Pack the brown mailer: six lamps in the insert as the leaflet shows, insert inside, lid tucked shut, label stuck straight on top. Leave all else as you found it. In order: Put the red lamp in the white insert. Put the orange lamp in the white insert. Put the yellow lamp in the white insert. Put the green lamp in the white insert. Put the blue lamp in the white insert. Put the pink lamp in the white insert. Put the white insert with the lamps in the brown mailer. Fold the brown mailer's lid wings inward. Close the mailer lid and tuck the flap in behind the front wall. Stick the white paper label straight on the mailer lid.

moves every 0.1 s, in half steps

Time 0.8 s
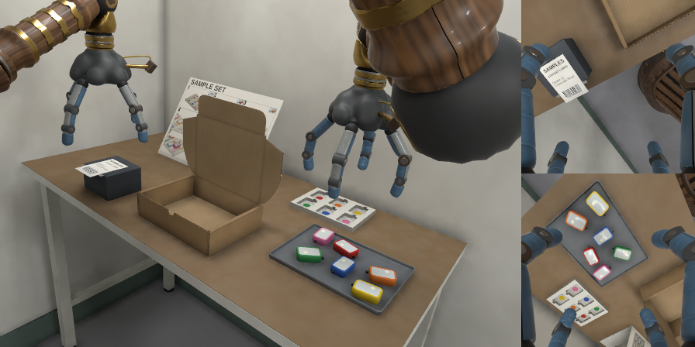C523 R552573437499600501414498550160t500408679i588500679m500588679r412500679e543513332 L413573479500600500592500462196t500610679i610500679m500390679r390500679e374537389

R493498495500508500500t500507500i489500500m500489500r511500500 L483500497
R493498495500508500500t500508500i489500500m500489500r511500500 L483498497
R493498495500510502500t500508500i489500500m500489500r511500500 L486496498e519500493
R493498497500508502500t500508500i489500500m500489500r511500500 L485498496e534498485
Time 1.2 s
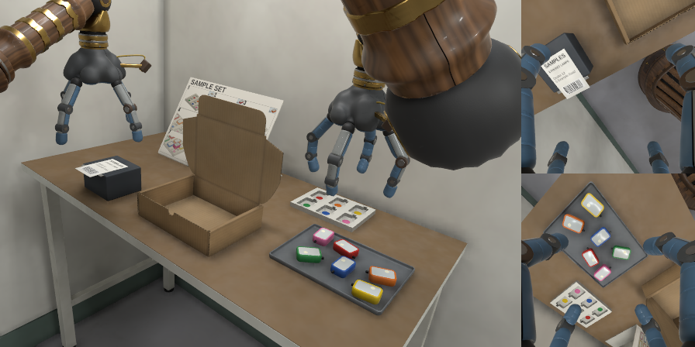C523 R551573436498600501417498556137t500417679i574500679m500574679r426500679e542514332 L410573479500600500592500462196t500610679i610500679m500390679r390500679e375537387

R493498497500508500500t500509500i489500500m500489500r511500500 L485502492e534498483
R493498495500508500500t500509500i488500500m500488500r512500500 L483502493e526498486
R493498495500508500500t500509500i488500500m500488500r512500500 L485500494e521498491
R493498497500510500500t500510500i488500500m500488500r512500500 L481498497e519498493
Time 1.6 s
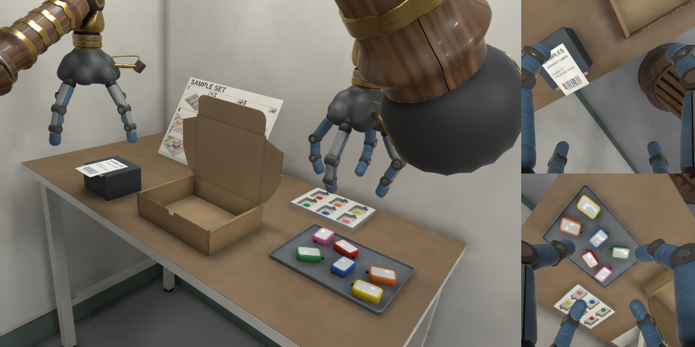C523 R550573436498600501421497561112t500429679i561500679m500561679r439500679e540515331 L407573478500600500592500462196t500610679i610500679m500390679r390500679e380537383

R489498496500516502500t500511500i487500500m500487500r513500500 L471500494e523500488
R487498492502524502500t500512500i494500500m500494500r506500500 L458500490e526500482
R486498490502528502500t500512500i494500500m500494500r506500500 L453500487e523498480
R487498492500528502500t500513500 L451500485e522498484
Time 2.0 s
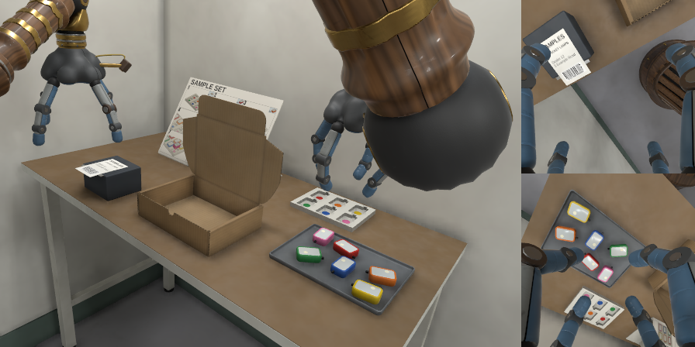C523 R549573435497600503432496573090t500442679i552500679m500552679r448500679e537518330 L400573476500600500592500462196t500610679i610500679m500390679r390500679e384538379

R482500491501534504500t500504499i491500498m500491498r509500498 L439500483e522498483
R476500488501546506500t500502500i499500500m500499500r502500500 L422500482e520498483
R476500486499554506500t500504499i496500499m500496499r504500499 L410500477e518498485
R473500484499556506500t500504500i503500501m500503501r497500501 L403500476e515498490
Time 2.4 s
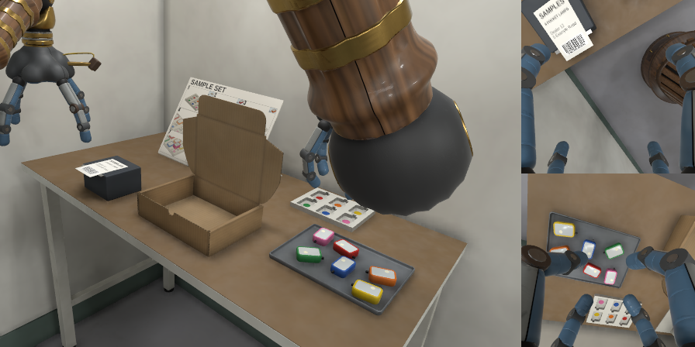C523 R544574432493600505465493594077t500450679i546500679m500546679r454500679e530523328 L381574472500600500592500462196t500610679i610500679m500390679r390500679e386538374

R473500484499558508500i502500500m500502500r498500500 L401500477e511498494
R473500484499558508500 L401502477e508498501
R475500484497558509500 L403502476e507498505
R473500484497558509500 L406500478e501498508
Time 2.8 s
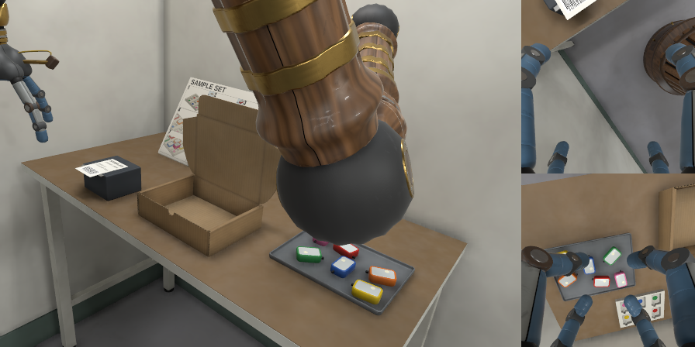C523 R538574428489599508511493599078t500451679i549500679m500549679r452500679e520530326 L360574467501600500592500462196t500610679i610500679m500390679r390500679e387539372

R474500486497558509500 L422500482e500498510
R473500484495558509500 L445500486e500498510
R475500484496558511500 L468500491e499498508
R475502484496558511500
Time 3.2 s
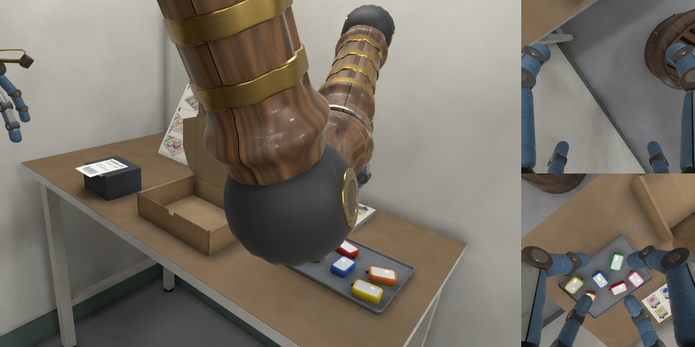C523 R533574425486598511554498584078t500451679i549500679m500549679r452500679e510535324 L349574464500600500592500462196t500610679i610500679m500390679r390500679e386538373

R475502484494556511500
R473500484494556511500
R475500484494558511500
R475500484494558511500
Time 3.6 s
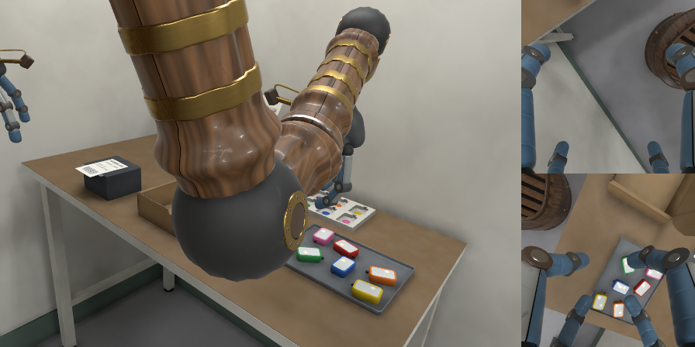C523 R528575423483598513582507557078t500451679i549500679m500549679r452500679e500538323 L349574464500600500592500462196t500610679i610500679m500390679r390500679e386538373

R473500482494554511500
R471500482494550511500
R471502482494540511500
R477500485495526507500
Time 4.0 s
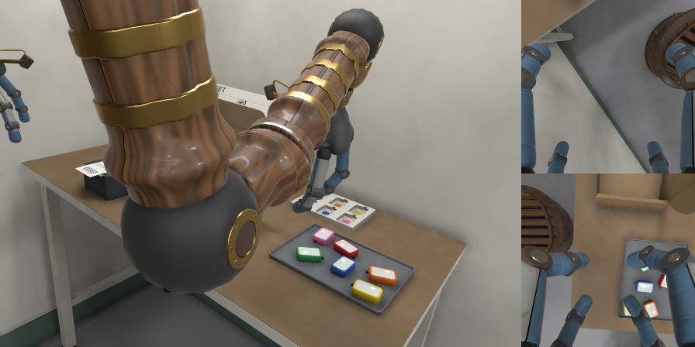C523 R522575419480597515596517522078t500451679i549500679m500549679r452500679e491541321 L349574464500600500592500462196t500610679i610500679m500390679r390500679e386538373

R484500490498514502500
hold
hold
hold
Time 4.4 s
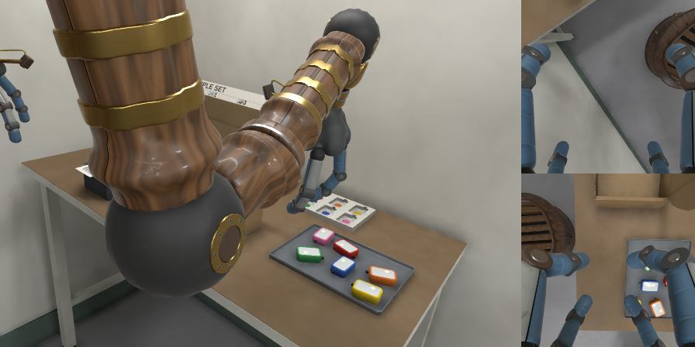C523 R520575418480597516597518516078t500451679i549500679m500549679r452500679e488542320 L349574464500600500592500462196t500610679i610500679m500390679r390500679e386538373

hold
R497498496
L497498496
R497498496
hold
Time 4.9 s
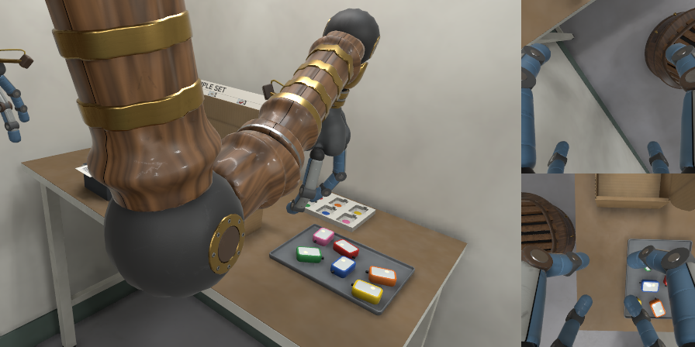C523 R520575418480597516597518516078t500451679i549500679m500549679r452500679e487542320 L349574464500600500592500462196t500610679i610500679m500390679r390500679e386538373

hold
hold
B502501499
B507502496
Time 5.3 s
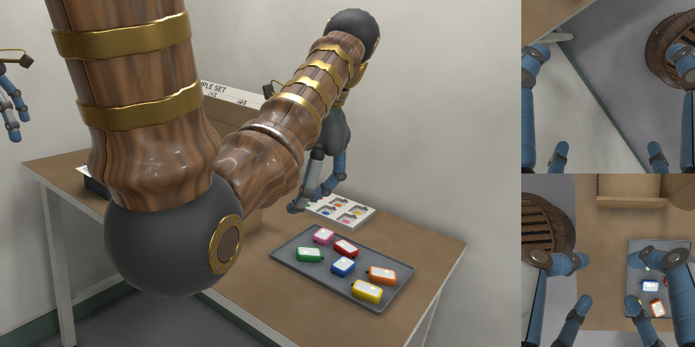C523 R520575418480597516597518516078t500451679i549500679m500549679r452500679e487542320 L349574464500600500592500462196t500610679i610500679m500390679r390500679e386538373

B514505492
B522508488
B530510484
L498502502 B536512481
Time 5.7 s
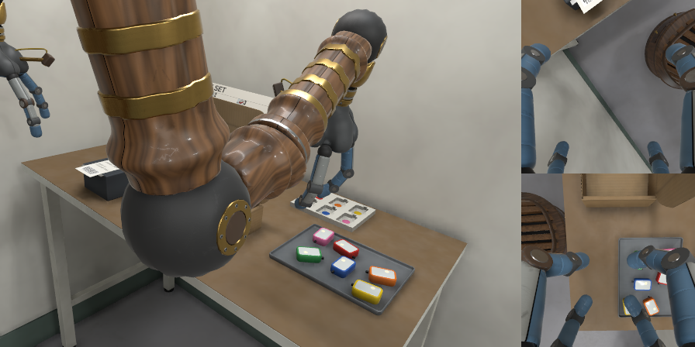C523 R526575424480597517598518512078t500451679i549500679m500549679r452500679e489542327 L357574478500600500591500458196t500610679i610500679m500390679r390500679e389538384

B540514478
B544515476
B548515474
B550516473
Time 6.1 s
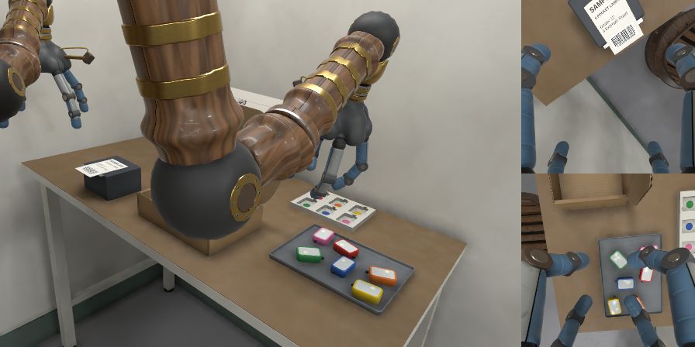C523 R535575436482597518598518504078t500451679i549500679m500549679r452500679e491542341 L371574503500600500587500451196t500610679i610500679m500390679r390500679e396538405

B550517473
B549516473
B547515474
B544515476
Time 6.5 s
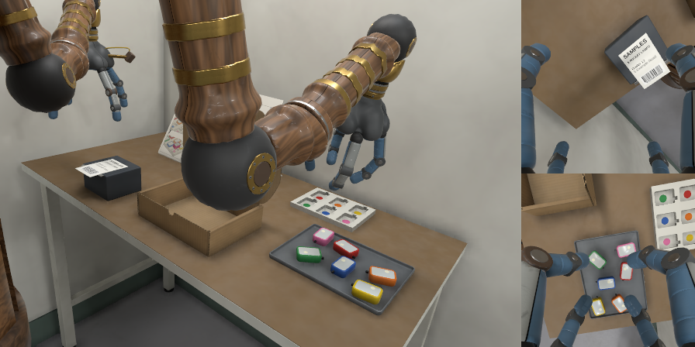C523 R547575448483597519598518496078t500451679i549500679m500549679r452500679e495542357 L389574528500600500583500444196t500610679i610500679m500390679r390500679e405538428

B540514478
B535512481
B529510484
B522507488
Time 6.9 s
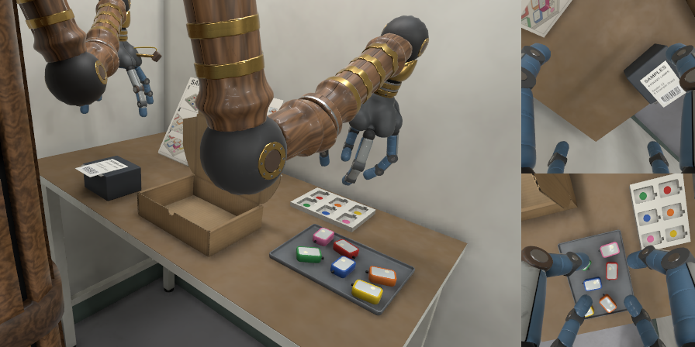C523 R555575455484597520598518491078t500451679i549500679m500549679r452500679e498542368 L401574542500600500580500440196t500610679i610500679m500390679r390500679e413539445

B515505492
B507503496
hold
hold
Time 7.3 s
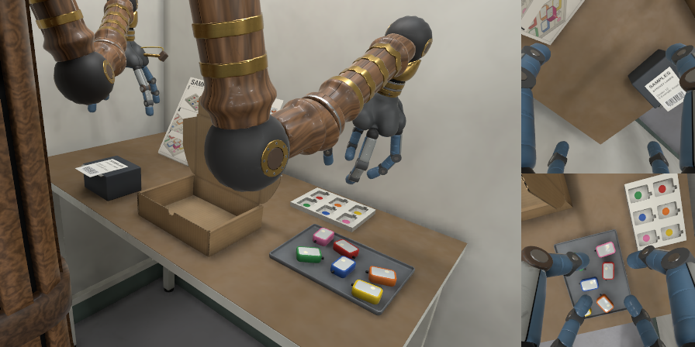C523 R557575457485597520598518490078t500451679i549500679m500549679r452500679e499542371 L405574547500600500579500439196t500610679i610500679m500390679r390500679e416539449

hold
hold
hold
hold
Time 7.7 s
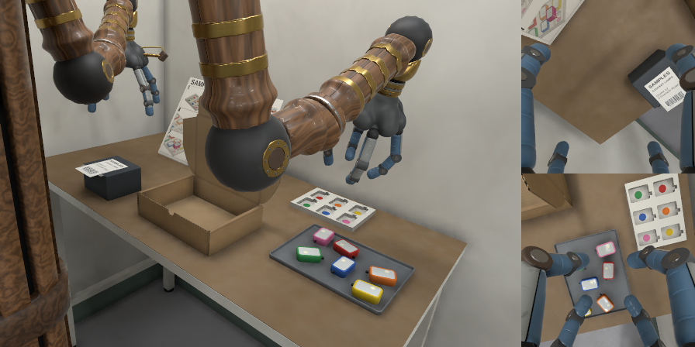C523 R557575456485597520598518490078t500451679i549500679m500549679r452500679e500542371 L405574546500600500579500439196t500610679i610500679m500390679r390500679e416538449

hold
hold
hold
R499506498e506506499 L499506498e503506503
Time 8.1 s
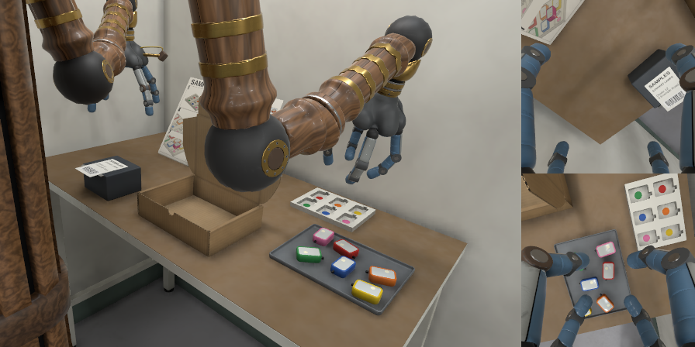C523 R557575456485597521598518490078t500451679i549500679m500549679r452500679e500542371 L404574546500600500579500439196t500610679i610500679m500390679r390500679e416538449

R499520498e507520501 L499520498e503520503
R499536498e504534500 L499536498e503534501
R498544501e503540501 L499546498e500540500
R497546499e501540502 L499546498e500542500
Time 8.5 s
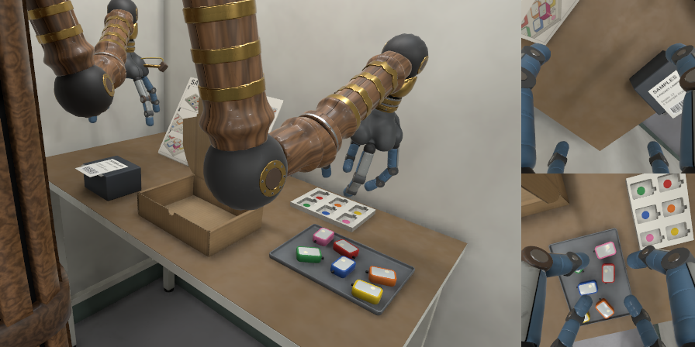C523 R557584457484597520598518490078t500451679i549500679m500549679r452500679e500548371 L405583546500600500579500439196t500610679i610500679m500390679r390500679e416545449

R497540499e503540501 L499540498e501540502
R499526498e509538500 L498528496e505538506
hold
R499500498
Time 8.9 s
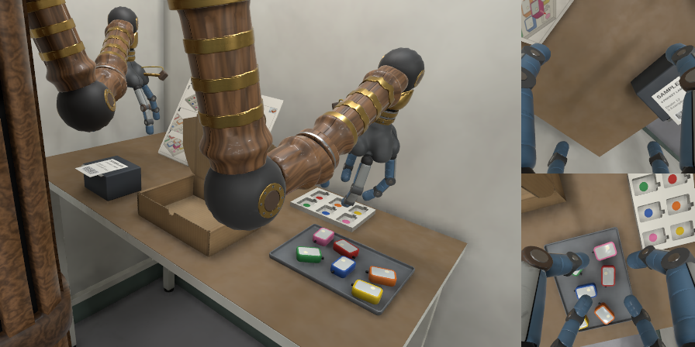C523 R557589457485597521598518490078t500451679i549500679m500549679r452500679e500556371 L405588546500600500579500439196t500610679i610500679m500390679r390500679e416553449

hold
hold
hold
R503512492493500494500
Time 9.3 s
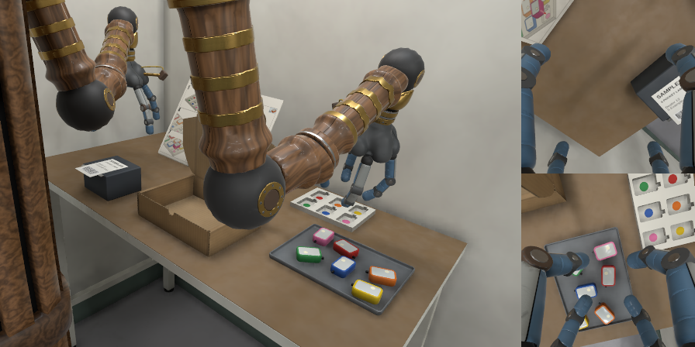C523 R557589456485597520598518490078t500451679i549500679m500549679r452500679e500555371 L404588546500600500579500439196t500610679i610500679m500390679r390500679e416552449

R509526485484500489500
R514548478473500479500
R519564469463500471500
R520570467459500468500
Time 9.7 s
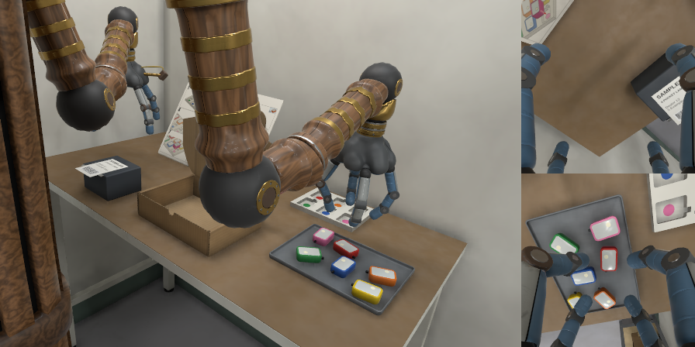C523 R562601450501600498599498488078t500451679i549500679m500549679r452500679e498556372 L405588546500600500579500439196t500610679i610500679m500390679r390500679e416552449

R521566469460500470500
R515550476472500477500
R508530483485500487500
R505512491492500493500
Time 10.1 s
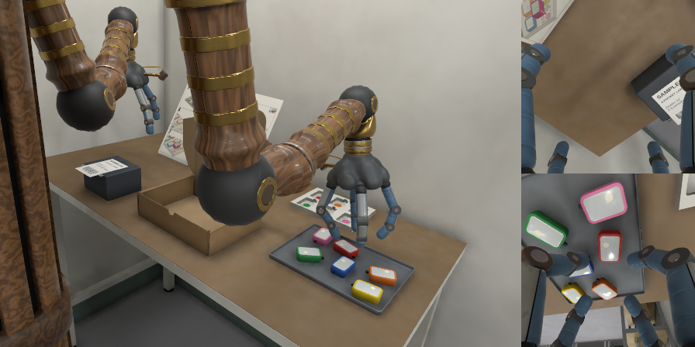C523 R565611445515597480598483489078t500451679i549500679m500549679r452500679e497556373 L405588546500600500579500439196t500610679i610500679m500390679r390500679e416552449

hold
R499498498
hold
R497500499
R497508499
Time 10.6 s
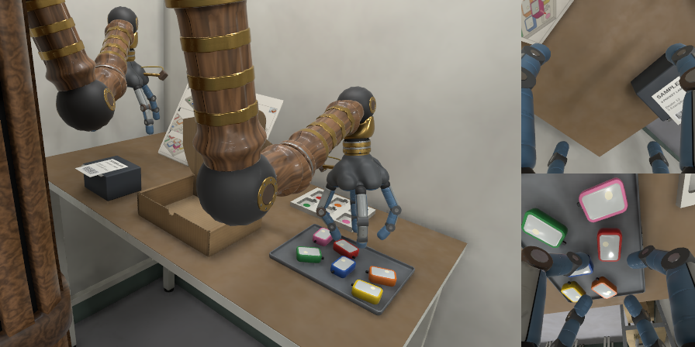C523 R566611445516596479598482490078t500451679i549500679m500549679r452500679e497556373 L404588546500600500579500439196t500610679i610500679m500390679r390500679e416552449

R497516499
R497526499
R497532499
R497530499
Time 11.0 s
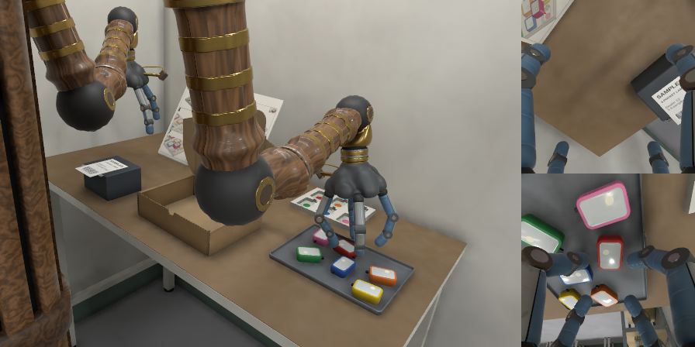C523 R565617445516596479598482490078t500451679i549500679m500549679r452500679e496556373 L404588546500600500579500439196t500610679i610500679m500390679r390500679e416552449

R499524498
R499516498
R499510498
R497504499
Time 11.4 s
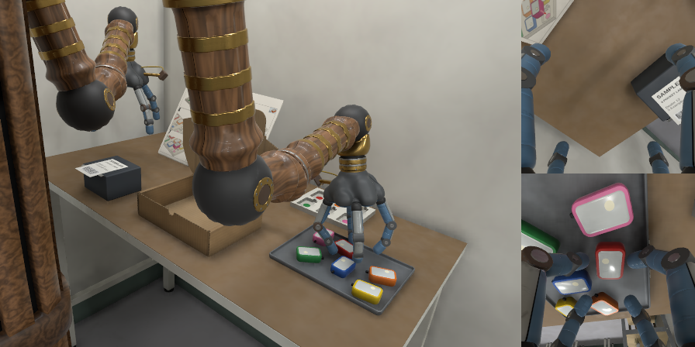C523 R565621445516596479598482490078t500451679i549500679m500549679r452500679e496556373 L405588546500600500579500439196t500610679i610500679m500390679r390500679e416552449

R497500499
Rt500503500i498500500m500498500r502500500
Rt500508500i492500500m500492500r508500500
Rt500511500i488500500m500488500r511500500
